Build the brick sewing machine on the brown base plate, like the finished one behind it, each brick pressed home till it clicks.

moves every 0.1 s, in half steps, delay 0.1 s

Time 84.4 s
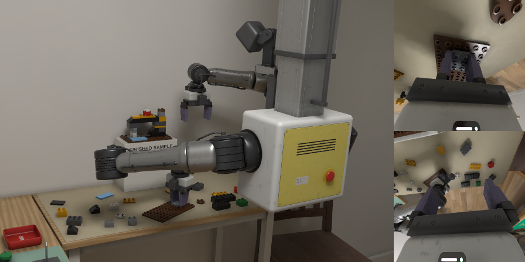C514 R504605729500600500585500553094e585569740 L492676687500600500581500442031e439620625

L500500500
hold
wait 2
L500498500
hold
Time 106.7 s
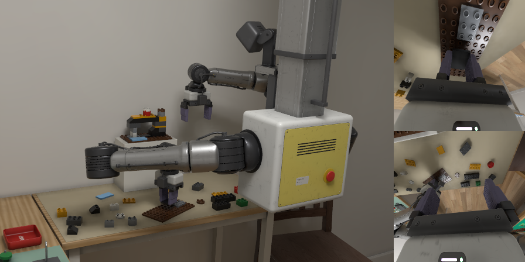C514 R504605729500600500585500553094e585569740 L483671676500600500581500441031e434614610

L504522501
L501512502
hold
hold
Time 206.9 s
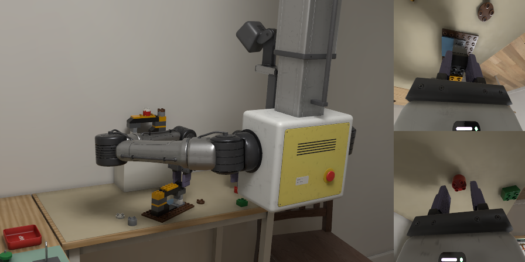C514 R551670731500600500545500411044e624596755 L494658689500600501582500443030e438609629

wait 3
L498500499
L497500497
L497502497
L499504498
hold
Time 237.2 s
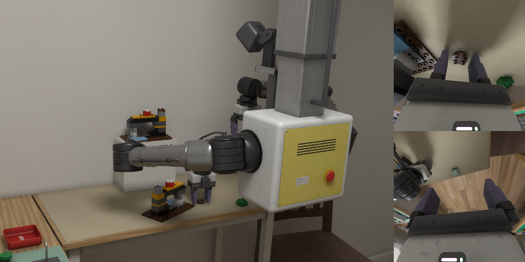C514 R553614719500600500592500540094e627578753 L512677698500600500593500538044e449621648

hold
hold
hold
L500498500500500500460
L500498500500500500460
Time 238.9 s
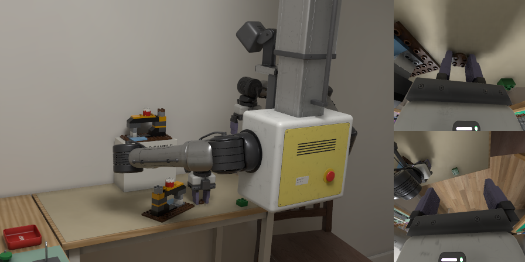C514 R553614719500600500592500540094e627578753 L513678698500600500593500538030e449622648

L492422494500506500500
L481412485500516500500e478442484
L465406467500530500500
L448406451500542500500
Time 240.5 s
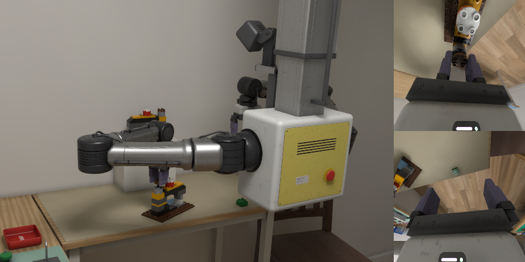C514 R553614719500600500592500540094e627578753 L474648662500600500582500442030e433602591

hold
hold
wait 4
L501500502
L501502502
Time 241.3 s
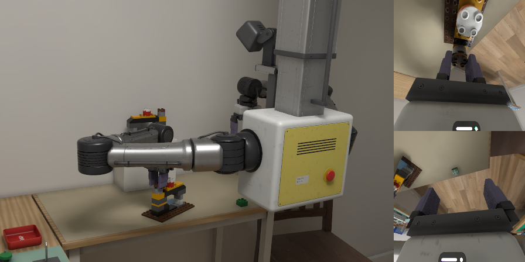C514 R553614719500600500592500540094e627578753 L474650662500600500582500442030e433603591

L500504500
L500504500
L502506499
L500516500
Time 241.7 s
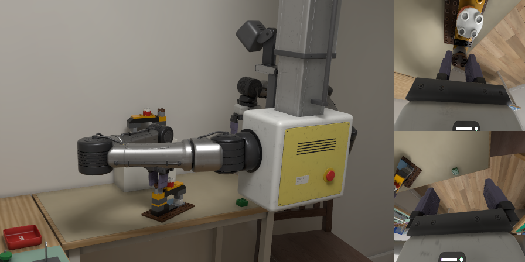C514 R553614719500600500592500540094e627578753 L474650662500600500582500442030e433603591

L502524499
L501522498
L501518498
L502510499
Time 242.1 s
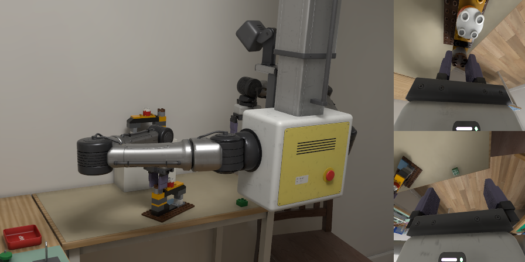C514 R553614719499600500592500540094e627578753 L474651662500600500582500442030e433603591

L502504499
L502502499
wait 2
L500502500500500500513
hold
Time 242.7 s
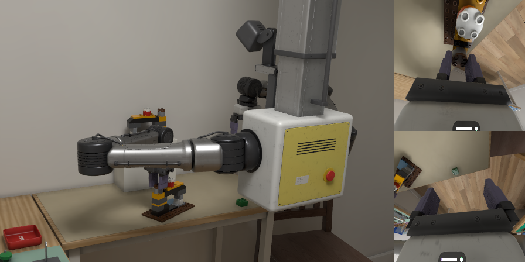C514 R553614719500600500592500540094e627578753 L474651662500600500582500442030e433603591

hold
hold
hold
L500500500
hold
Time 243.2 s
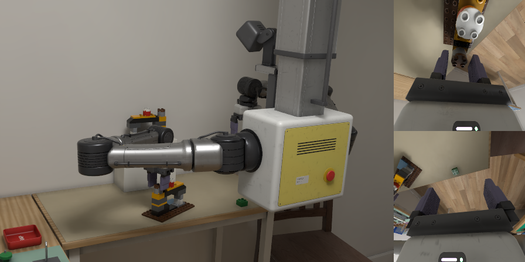C514 R553614719500600500592500540094e627578753 L474652662500600500582500442043e433603591

hold
L489480493
L474462483
L446462466
L423474452500500500540
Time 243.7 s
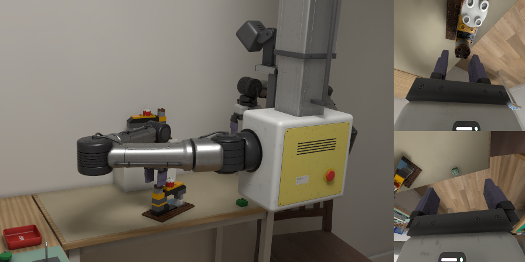C514 R553614719500600500592500540094e627578753 L470647660500600500582500442043e434602588

L404486439500500500540
L394494432500500500540
L388500427500500500540
L388502427499500502540
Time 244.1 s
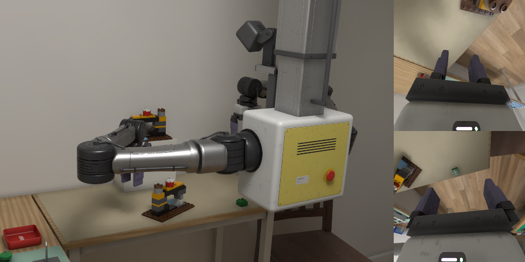C514 R553614719500600500592500540094e627578753 L449644647501600500582500442043e438600568

L394506432499500502540
L402510440500500500540
L425518454500500500540
L448524467e509504483
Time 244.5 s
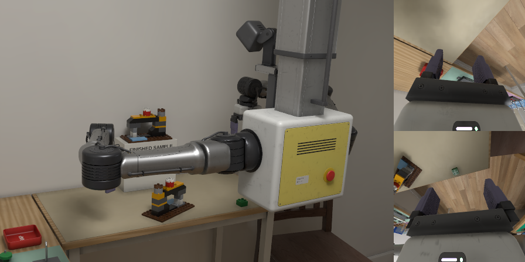C514 R553614719500600500592500540094e627578753 L428645633501600500582499442067e445599554

L472524483e504506493
L490518495e501504498
Le500500500
L501504502
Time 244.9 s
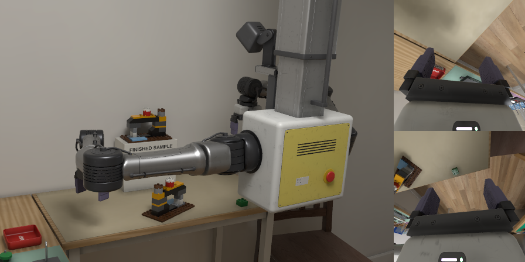C514 R553614719500600500592500540094e627578753 L423650630501600500582500442094e446599551

hold
hold
hold
hold
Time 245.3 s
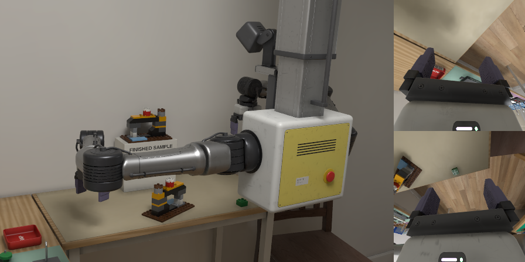C514 R553614719500600500592500540094e627578753 L423650630500600500582500442094e446599552

hold
hold
hold
hold
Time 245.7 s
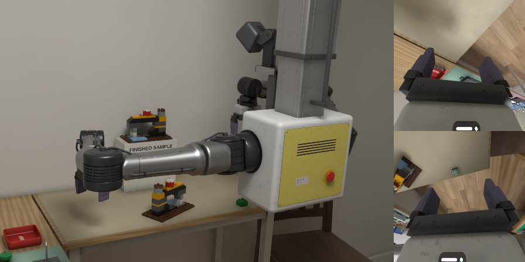C514 R553614719500600500592500540094e627578753 L423650630500600500582500442094e446599552

hold
hold
hold
hold
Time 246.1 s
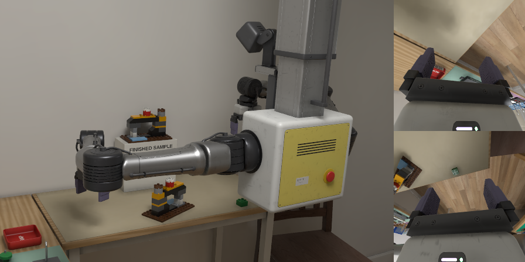C514 R553614719500600500592500540094e627578753 L423650630500600500582500442094e446599552

done
